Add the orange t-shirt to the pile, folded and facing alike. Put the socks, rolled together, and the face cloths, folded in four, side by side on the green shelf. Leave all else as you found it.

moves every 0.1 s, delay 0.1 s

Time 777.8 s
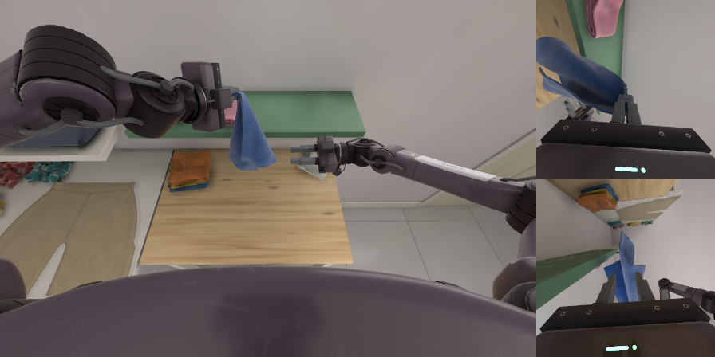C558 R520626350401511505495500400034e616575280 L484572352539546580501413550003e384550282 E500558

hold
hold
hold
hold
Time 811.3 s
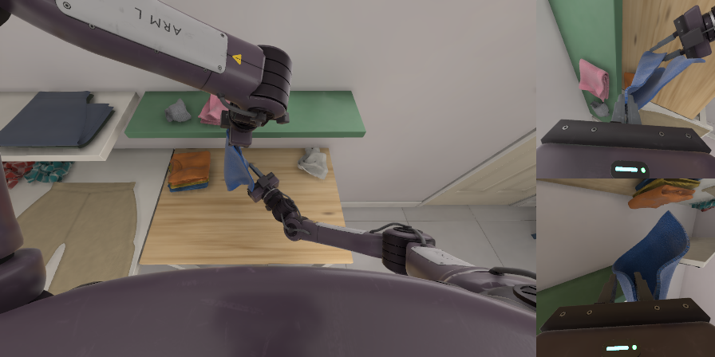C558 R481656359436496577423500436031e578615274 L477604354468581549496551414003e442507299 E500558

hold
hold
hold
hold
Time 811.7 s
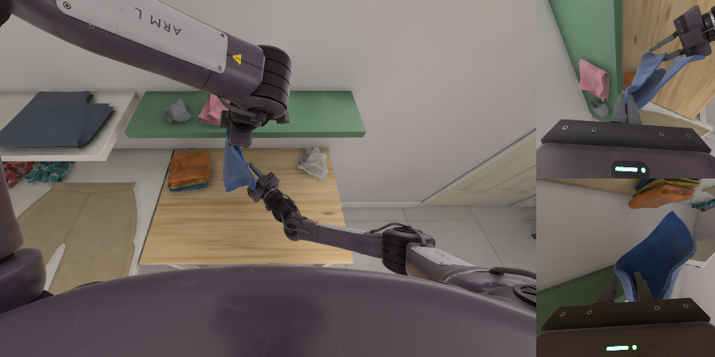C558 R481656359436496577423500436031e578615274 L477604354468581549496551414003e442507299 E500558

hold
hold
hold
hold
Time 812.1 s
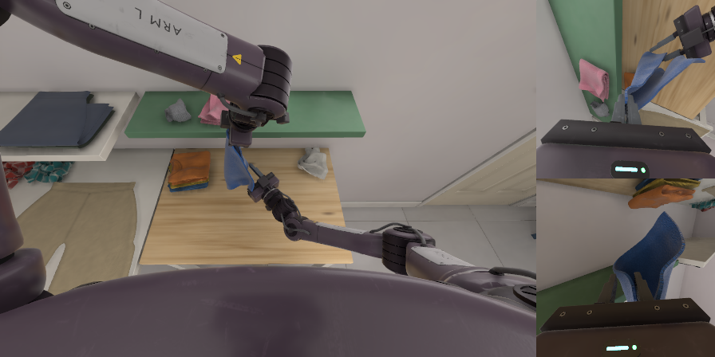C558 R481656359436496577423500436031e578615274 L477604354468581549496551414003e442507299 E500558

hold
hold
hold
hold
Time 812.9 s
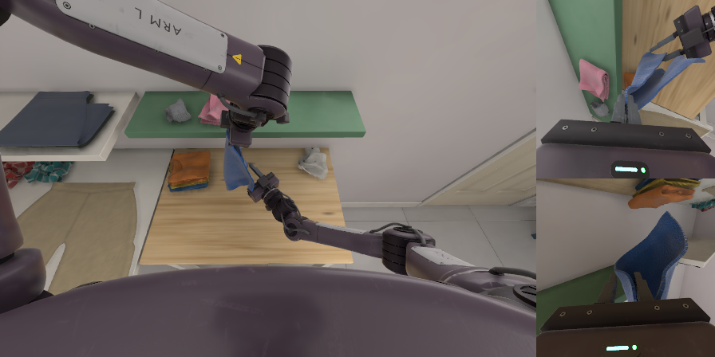C558 R481656359436496577423500436031e578615274 L477604354468581549496551414003e442507299 E500558

hold
hold
R500499499500500500469
hold
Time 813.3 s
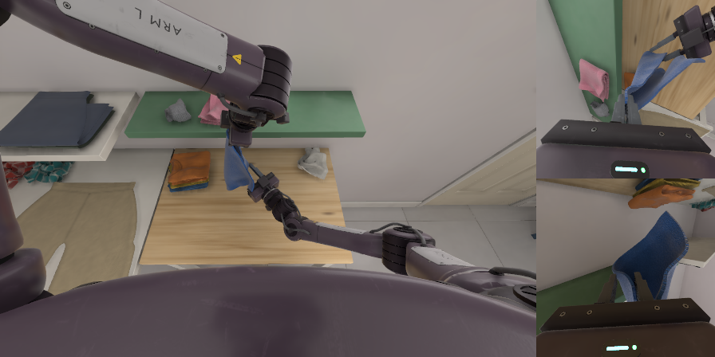C558 R481656359436496577423500436031e578615274 L477604354468581549496551414003e442507299 E500558

hold
hold
hold
hold
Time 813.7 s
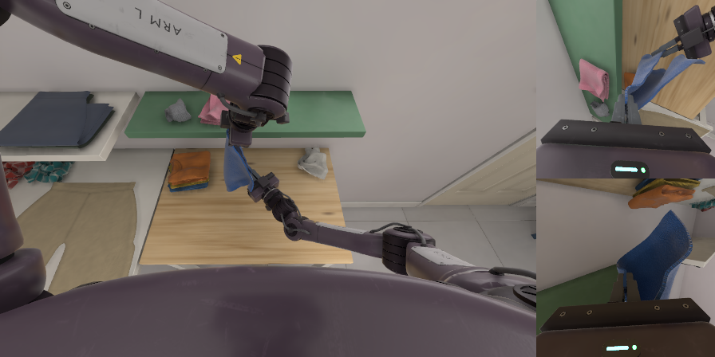C558 R481656359436496577423500436003e578615274 L477604354468581549496551414003e442507299 E500558

hold
hold
hold
hold
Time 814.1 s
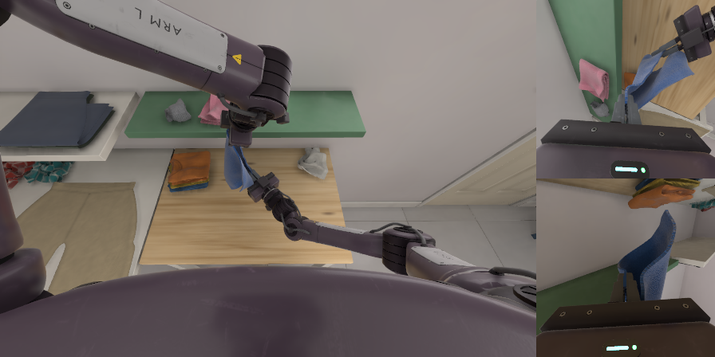C558 R481656359436496577423500436003e578615274 L477604354468581549496551414003e442507299 E500558

hold
hold
hold
hold
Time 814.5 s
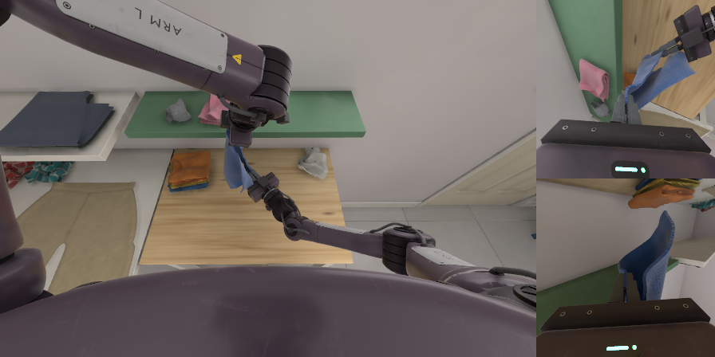C558 R481656359436496577423500436003e578615274 L477604354468581549496551414003e442507299 E500558

hold
hold
hold
hold
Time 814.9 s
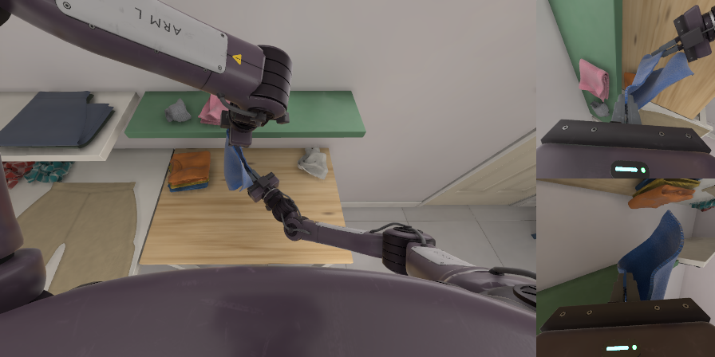C558 R481656359436496577423500436003e578615274 L477604354468581549496551414003e442507299 E500558

hold
hold
hold
hold
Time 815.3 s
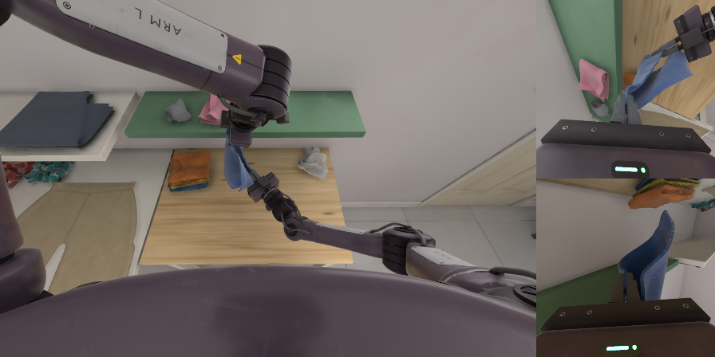C558 R481656359436496577423500436003e578615274 L477604354468581549496551414003e442507299 E500558

hold
hold
hold
hold
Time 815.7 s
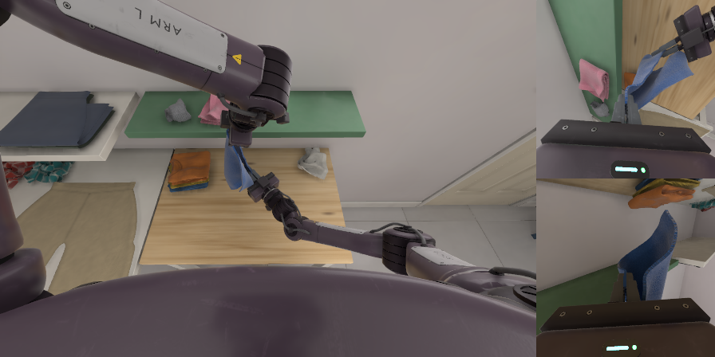C558 R481656359436496577423500436003e578615274 L477604354468581549496551414003e442507299 E500558

hold
hold
hold
hold
hold
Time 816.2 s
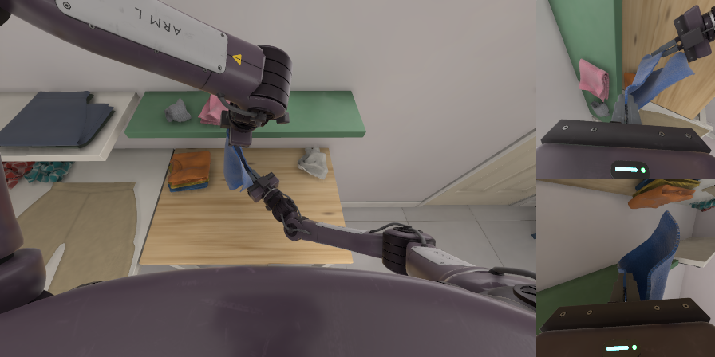C558 R481656359436496577423500436003e578615274 L477604354468581549496551414003e442507299 E500558

hold
hold
hold
hold
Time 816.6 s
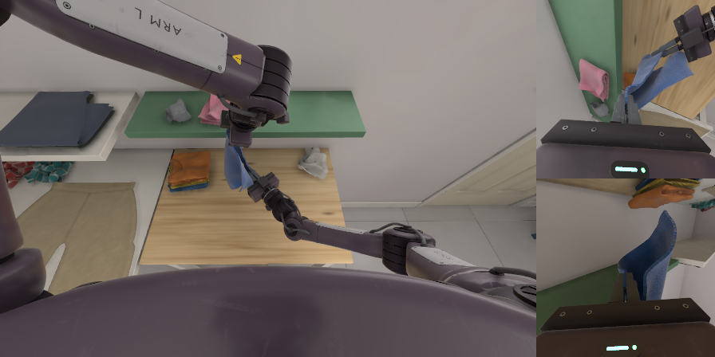C558 R481656359436496577423500436003e578615274 L477604354468581549496551414003e442507299 E500558

R504498497500500497500 L500499498501501499500
R510498495501500495500 L500499498502502498500
R513497494501500494500 L500498498502503497500
R514496493501500493500 L500498498502503497500
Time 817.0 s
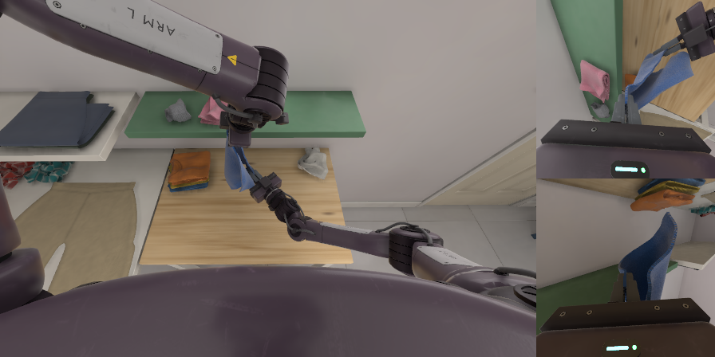C558 R484656358436499577423504436003e581614274 L477604353471581551495552415003e441507298 E500558

R515495493502499492500 L500499498502503496500
R516494494502499492500 L500499498502503496500
R517493494502500492500 L500498499503504496500
R518492493502500491500 L500499499503505496500
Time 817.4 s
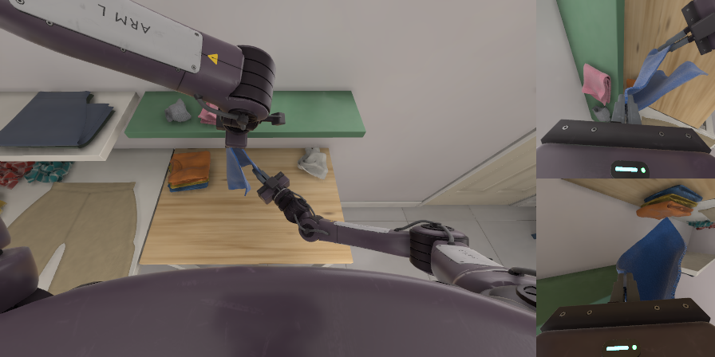C558 R490653356436505577424514436003e590610274 L478604353478581555494555417003e436506297 E500558

R519491493502500491500e522483502 L500499498503505496500
R519490493502500490500 L501498498503504495500
R520489494502500489500 L501498498503504494500
R520488495502499489500 L500498498504505495500
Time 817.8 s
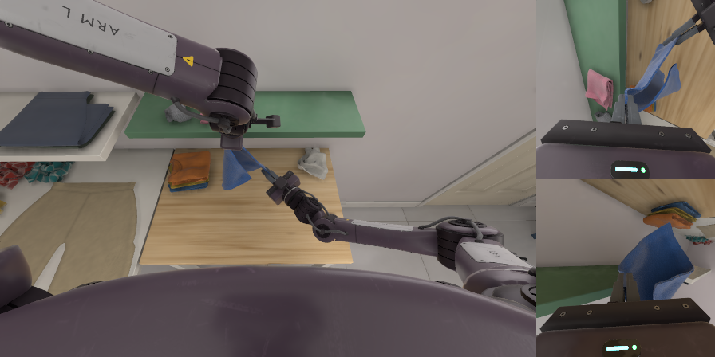C558 R499650353437512577427527437003e600603273 L478604353488579560493559420003e429506296 E500558

R521487495502499489500 L501498498504505495500
R522486496503500488500 L501498498503505494500
R522484496503500487500 L501498498503506494500
R522482496502499486500 L501498498504506494500
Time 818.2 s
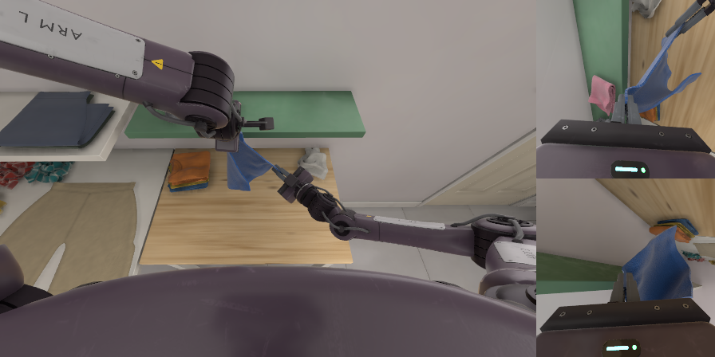C558 R509644351440521577434542438003e610595271 L479603353499577564492564423003e421507294 E500558

R523479497502499485500 L502498498504505494500
R523477497503500485500 L503498498504505494500e477513497
R523476497503500485500 L503498498504506494500e473519497
R521474498503499485500 L502498498505506494500
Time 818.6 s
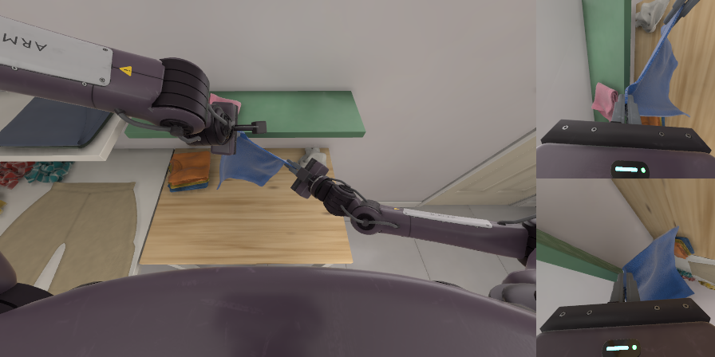C558 R519635350445531578445557439003e619583268 L480603353511573568492569428003e412510292 E500558

R519472498503499485500 L502497498505506493500e474520494
R517473498503500485500 L502497499504506493500e471526493
R514472499502500487500 L502496499504505494500e475525493
R513471501502500488500 L503495499504505494500e478522491
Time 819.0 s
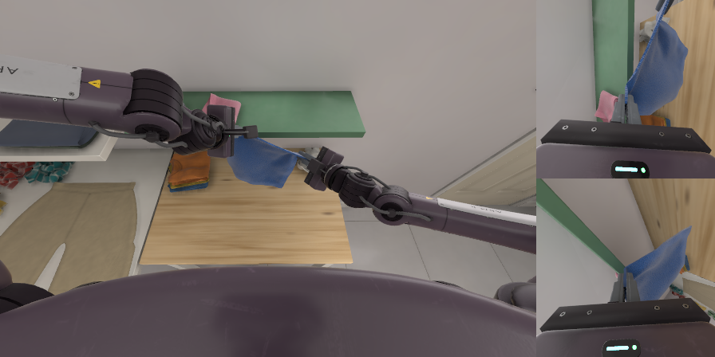C558 R528623350453540579460570441003e626572263 L482602353525567570493574433003e400519289 E500558

R513471502502500488500 L504493499504506494500e481519490
R512470502502499488500 L503491500504505494500e482517489
R510468503502499488500 L503489500503505494500e485514489
R508469504502500488500 L503488500503505495500
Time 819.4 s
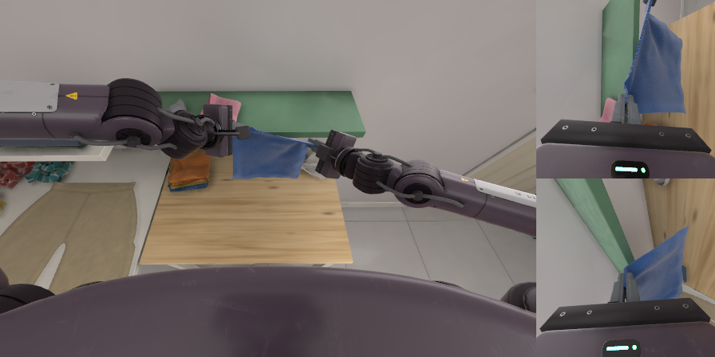C558 R533610351460545580474578443003e629564260 L483599353536560571494578437003e390528284 E500558

R506469504502500489500 L502487500504505495500
R505469504502500490500 L502486501504505494500
R505469504501500491500 L502484501503504495500
R504469504500500494500e496489515 L501483502502503497500
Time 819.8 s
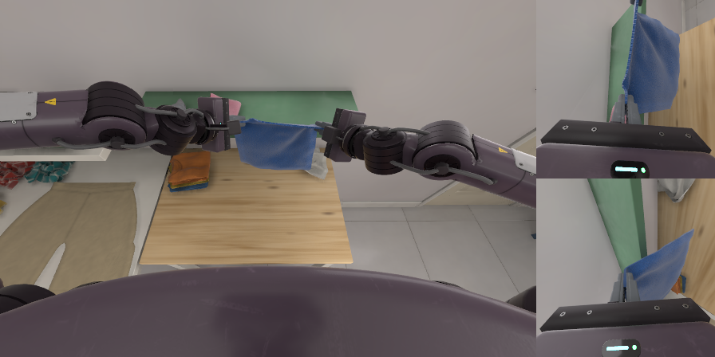C558 R536596354467548581487583445003e629560262 L485593354546553571496581442003e385532279 E500558

R503470504500500496500e495489514 L501480503502502498500
R503471505501500496500e495491514 L501478504502502498500
R502472505501500496500 L501476505501502498500
R502472505501500497500 L501475505501502498500
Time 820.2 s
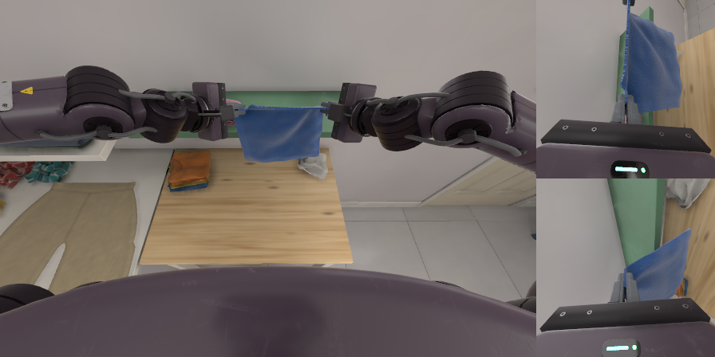C558 R537583356471550582492584446003e627555268 L486584356551549571497583444003e383531276 E500558

R502472505500500497500 L500473506501501498500
R501473505500500497500 L500474506501501498500e502491499
R501475505501500497500 L500475507501502498500e502491499
R501477505501500497500 L500476507501502498500
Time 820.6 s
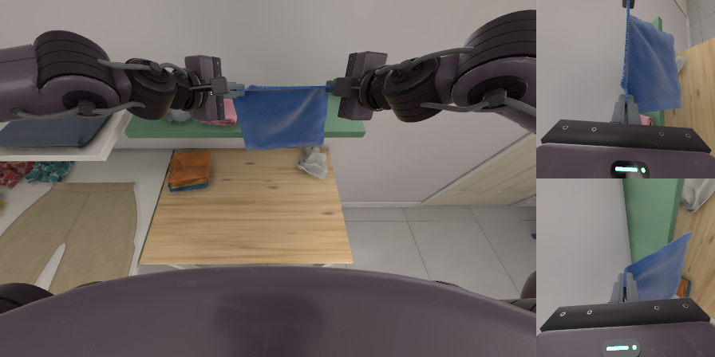C558 R538571359473551582496584446003e625551273 L486573359554546570498584446003e383529274 E500558

R501478505501500497500 L500476506501501498500
R500479504 L500477505501501499500
R500481503500500498500 L500479504501501499500
R500483503 L500481504
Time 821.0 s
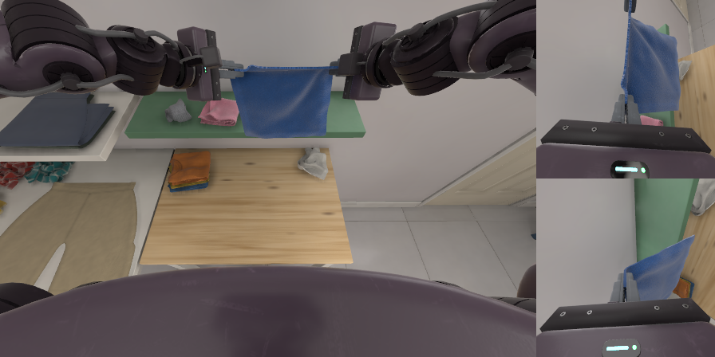C558 R538563362474551582499585447003e622548277 L487564362557544569499585447003e383527273 E500558

R500490501 L500489502
R500497499501500499500
L500499498
hold
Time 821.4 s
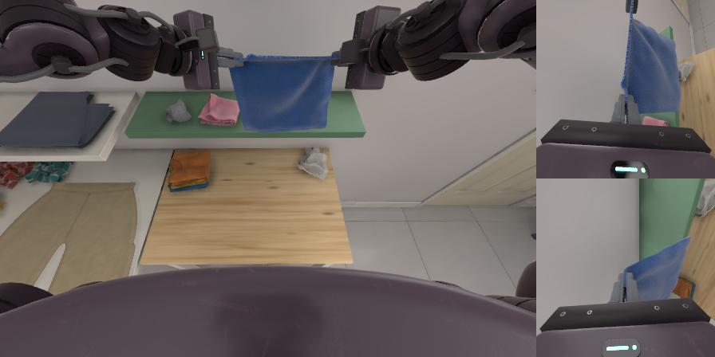C558 R538559363475551582500585447003e621546280 L487560363558544569500585447003e384526273 E500558

hold
hold
hold
hold
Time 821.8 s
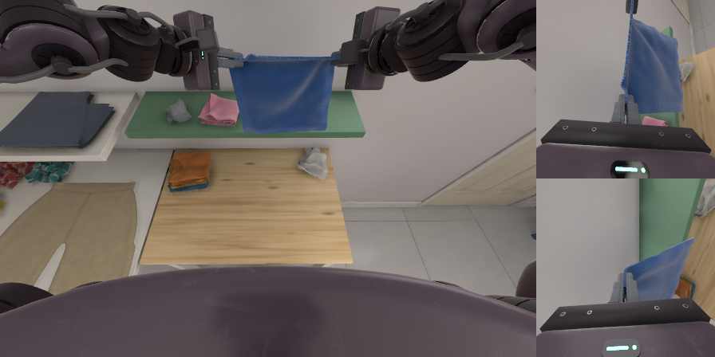C558 R538559363475551582500585447003e621546280 L487560363558544569500585447003e384526273 E500558

hold
hold
hold
hold
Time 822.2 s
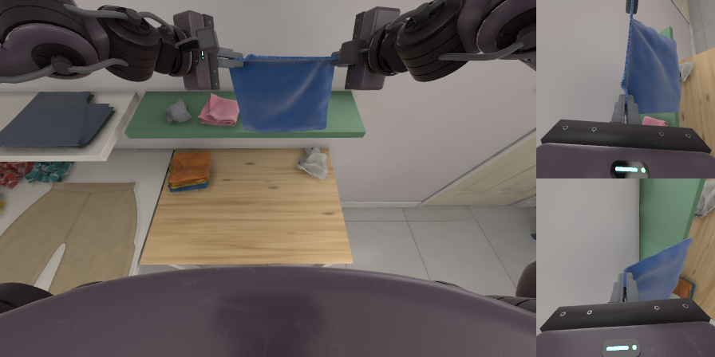C558 R538559363475551582500585447003e620546280 L487560363558544569500585447003e384526273 E500558

hold
hold
hold
hold
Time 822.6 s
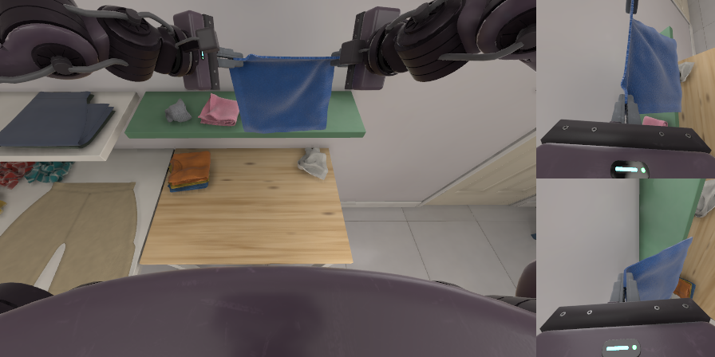C558 R538559363475551582500585447003e621546280 L487560363558544569500585447003e384526273 E500558

hold
hold
R500501502499500500500 L498499504
R499504507 L497500509500500500500
R498506511499499500500 L497503512499500500500
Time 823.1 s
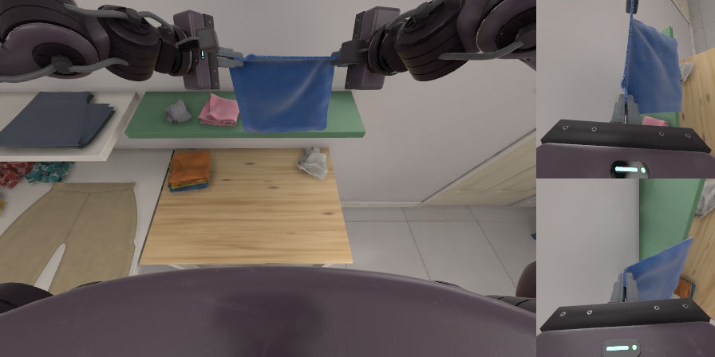C558 R538560364475551582500585447003e620546280 L486560364558544569500585447003e384526273 E500558

R498506512499499500500 L496503515499500500500
R499507512498500500500 L497504516499500500500
R499508513 L497505515498500500500
R499509514499500500500 L497506515498499500500e509496510
